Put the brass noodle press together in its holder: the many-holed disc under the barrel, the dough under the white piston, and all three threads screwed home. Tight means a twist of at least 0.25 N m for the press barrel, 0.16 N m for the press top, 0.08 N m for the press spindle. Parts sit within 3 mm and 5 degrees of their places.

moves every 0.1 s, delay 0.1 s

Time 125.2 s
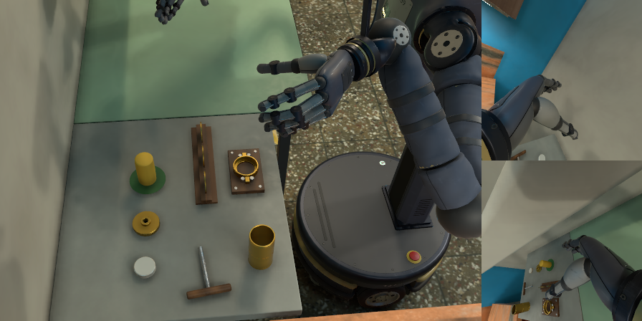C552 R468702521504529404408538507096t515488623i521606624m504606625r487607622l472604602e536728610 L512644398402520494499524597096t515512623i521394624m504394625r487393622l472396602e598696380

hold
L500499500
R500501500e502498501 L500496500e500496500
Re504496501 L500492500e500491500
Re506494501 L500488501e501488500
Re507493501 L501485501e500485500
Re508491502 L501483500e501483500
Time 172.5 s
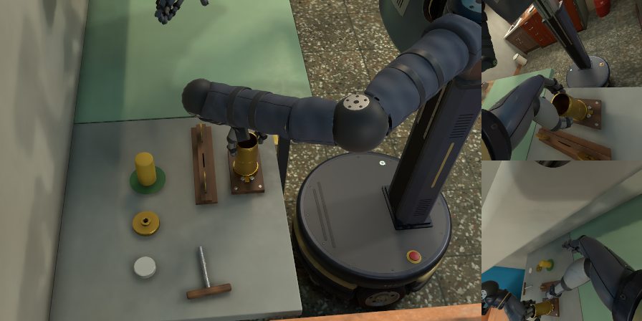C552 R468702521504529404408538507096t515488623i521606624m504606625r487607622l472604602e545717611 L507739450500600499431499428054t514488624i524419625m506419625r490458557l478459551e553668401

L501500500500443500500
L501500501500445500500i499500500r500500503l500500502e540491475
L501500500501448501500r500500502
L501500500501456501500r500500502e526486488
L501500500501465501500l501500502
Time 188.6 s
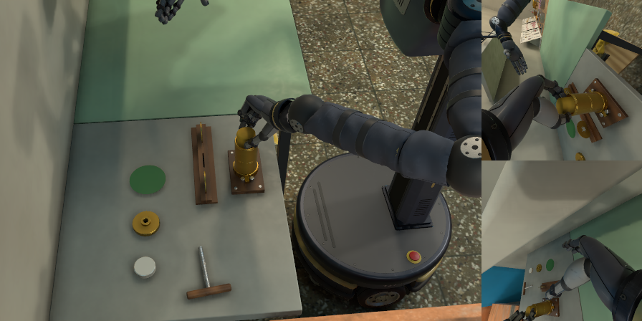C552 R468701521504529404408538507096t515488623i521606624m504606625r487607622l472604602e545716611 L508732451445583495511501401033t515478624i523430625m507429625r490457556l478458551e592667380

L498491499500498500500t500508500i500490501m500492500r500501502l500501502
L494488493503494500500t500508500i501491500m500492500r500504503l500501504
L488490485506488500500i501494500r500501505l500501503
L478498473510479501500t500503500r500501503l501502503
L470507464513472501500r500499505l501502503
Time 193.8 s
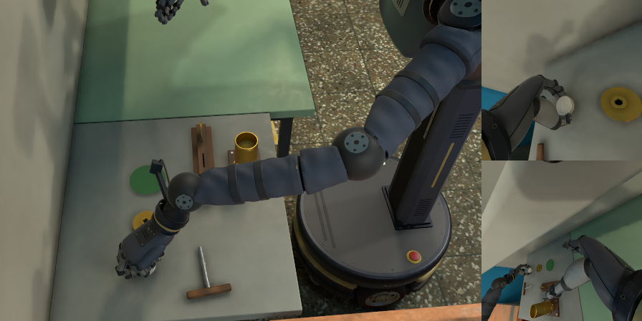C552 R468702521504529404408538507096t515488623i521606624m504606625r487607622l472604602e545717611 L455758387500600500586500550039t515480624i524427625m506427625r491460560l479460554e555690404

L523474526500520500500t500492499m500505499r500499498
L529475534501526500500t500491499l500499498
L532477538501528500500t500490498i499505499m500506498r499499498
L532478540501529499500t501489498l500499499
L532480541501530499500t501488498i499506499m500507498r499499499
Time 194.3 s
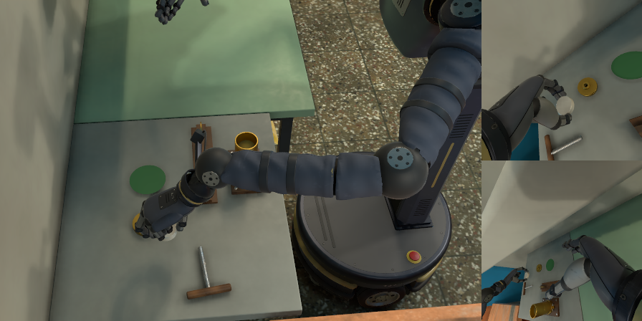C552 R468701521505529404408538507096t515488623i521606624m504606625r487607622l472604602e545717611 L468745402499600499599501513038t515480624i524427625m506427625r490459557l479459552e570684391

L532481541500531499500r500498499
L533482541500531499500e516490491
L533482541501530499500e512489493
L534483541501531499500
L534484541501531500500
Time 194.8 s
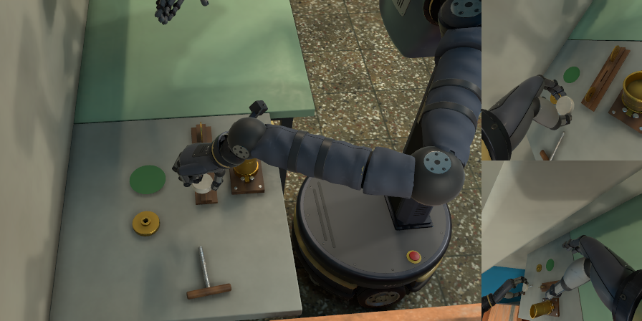C552 R468702521504529404408538507096t515488623i521606624m504606625r487607622l472604602e545717611 L486734424500600499591500458038t515480624i523428625m506427625r490457556l478458551e581679385

L533486542501531499500
L532489541501530499500
L528494535501526499500
L522500527501521499500
L513503517501513499500
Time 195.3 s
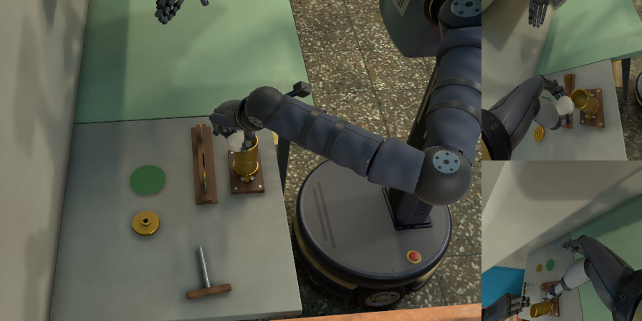C552 R468702521504529404408538507096t515488623i521606624m504606625r487607622l472604602e545717611 L504728447500600499552499414038t515480624i523428625m506427625r490457556l478458551e582679385

L506504508500506500500
hold
hold
hold
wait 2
L500502501
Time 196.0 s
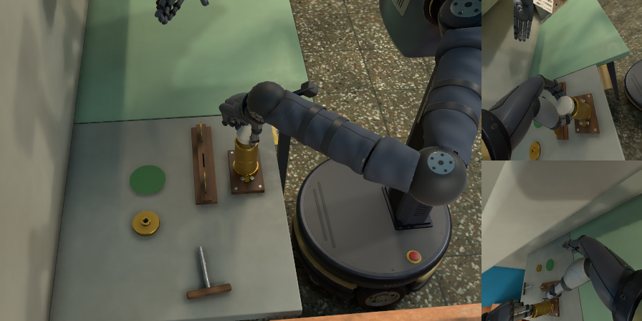C552 R468702521504529404408538507096t515488623i521606624m504606625r487607622l472604602e545717611 L507729450500600499544500410038t515480624i523428625m506427625r490457556l478458551e581679385

L500504501
L500506500500500501500
L500507500
L501506500
L501504500t500488498m501506499
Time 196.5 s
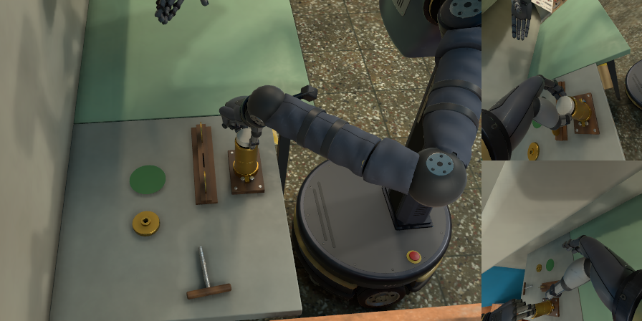C552 R468702521504529404408538507096t515488623i521606624m504606625r487607622l472604602e545717611 L507732451499600500544500410038t515480624i523428625m506427625r490457556l478458551e581680385

L500502500
hold
L500501501500501500500
hold
L501501500500500500500
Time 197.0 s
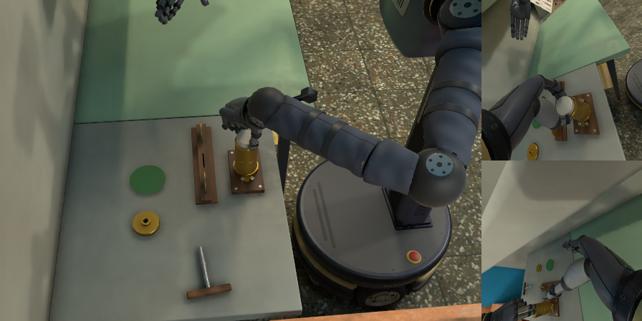C552 R468701521504529404408538507096t515488623i521606624m504606625r487607622l472604602e545717611 L507733451499600500543500410038t514481624i523428625m507428625r490457556l478458551e581680385

hold
Lt500491498i500504499m500504499
Lt500497500i500501500m500502500
L500501500500499500500t500501500i500499500m500499500
Lt500502500i500498500m500498500
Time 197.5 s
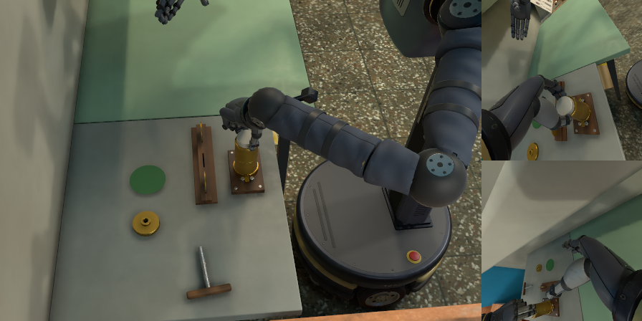C552 R468702521504529404408538507096t515488623i521606624m504606625r487607622l472604602e545717611 L507733451498600500544500410039t514482624i524428625m507428625r490457556l478458551e582680385

L500500500500499500500t500503500i500496500m500496500
L500496500t500503500i500495500m500495500
L499491500500499500500t501510500i500488500m500485500r500502503l501502502
L493488496499496503500t501510500i500488500l500502505
L486490490499493506500m500491500r500502507l500501504
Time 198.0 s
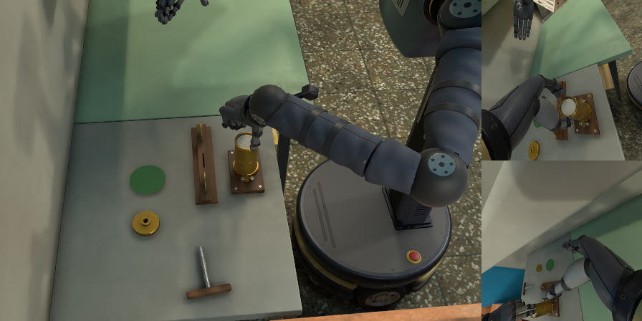C552 R468702521504529404408538507096t515488623i521606624m504606625r487607622l472604602e545717611 L506730450497600499547501412062t515491625i524416625m507414625r490459558l479460553e582679385

L476500482499488509500r500500504l500501503
L466510475499484512500r500500503l500500502e503500499
L460517471500481513500r500500502
L457520469502479511500r500500502l501500502
L456522469503479507500r500500502l501500502
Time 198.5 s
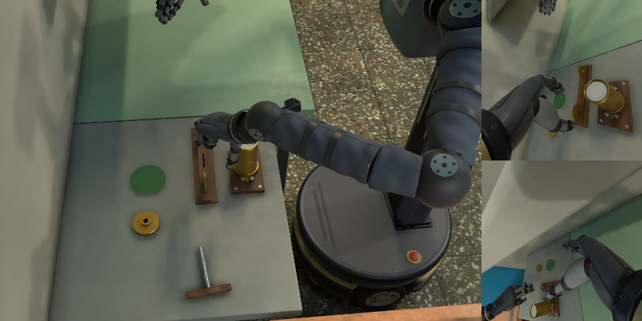C552 R468702521504529404408538507096t515488623i521606624m504606625r487607622l472604602e545717611 L489734438480598496568511428068t515495624i524412625m507412625r490459563l478460557e583680384

L454521468504479502500r500500502
L453521468505479497500l500500502
L453521469506480493500r500501501
L455520470505481489500
L460517473504482488500
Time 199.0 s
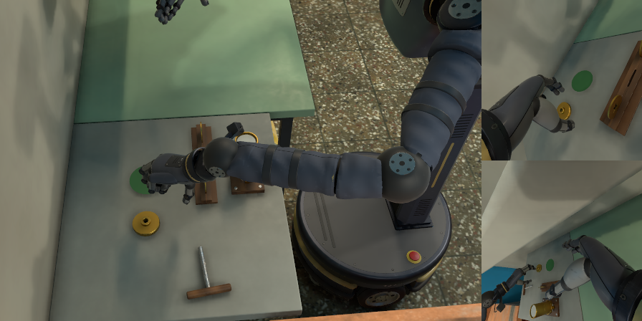C552 R468702521504529404408538507096t515488623i521606624m504606625r487607622l472604602e545717611 L462747419489599498593509463068t515495624i524412625m507412625r490460566l479461560e565689395

L470511481503486491500
L482507489501492493500
L492503495500496497500
hold
L500500499
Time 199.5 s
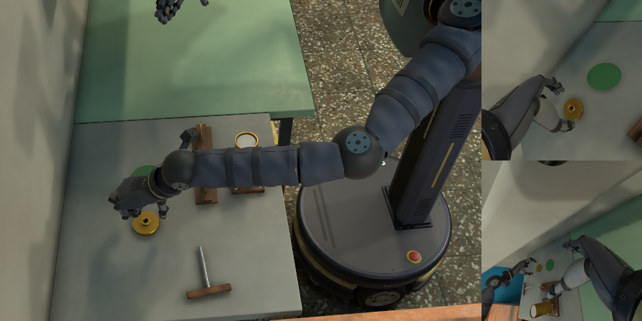C552 R468702521504529404408538507096t515488623i521606624m504606625r487607622l472604602e545717611 L453750413500600501597500477068t515495624i524412625m507412625r490460566l479461560e554689405

hold
hold
hold
hold
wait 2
L500506500
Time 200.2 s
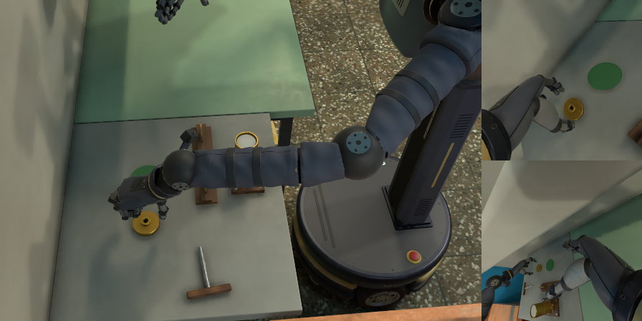C552 R468702521504529404408538507096t515488623i521606624m504606625r487607622l472604602e545717611 L453750413500600501597500477068t515495624i524412625m507412625r490460566l479461560e554689405

L500512500499500499500e496501504
L500519501
L500522500
L501520500
L500513500
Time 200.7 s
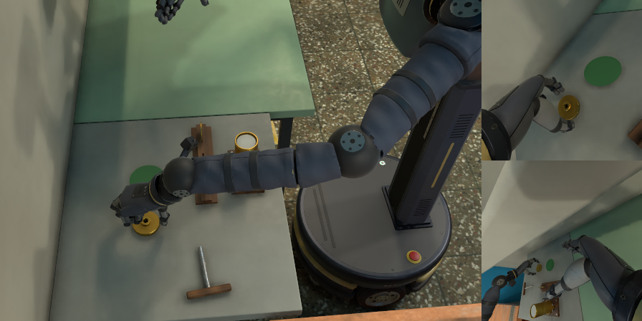C552 R468702521504529404408538507096t515488623i521606624m504606625r487607622l472604602e545717611 L453758413501600500597499477068t515495624i524412625m507412625r490460566l479461560e553692407

L500506500
hold
hold
Lm500500501
Lt500496500i500506501m500504501
Lm500505501
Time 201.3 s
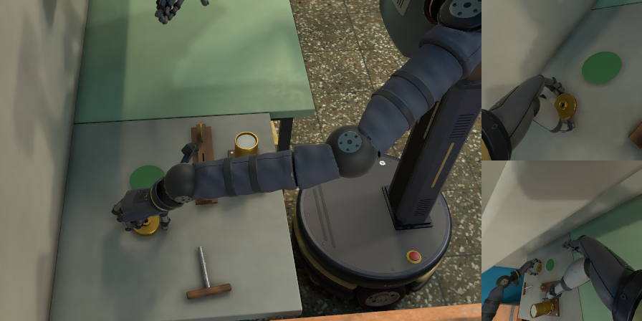C552 R468701521504529404408538507096t515488623i521606624m504606625r487607622l472604602e545717611 L453761413500600500597500477068t515495624i524412625m506412625r490460566l479461560e552694409

Lt500496500i500506500m500505500
Lt500496500i500505500m500505500
Lt500496500i500505500m500505500
Lt500501500i500505500m500505500
Lt500501500i500501500m500505500
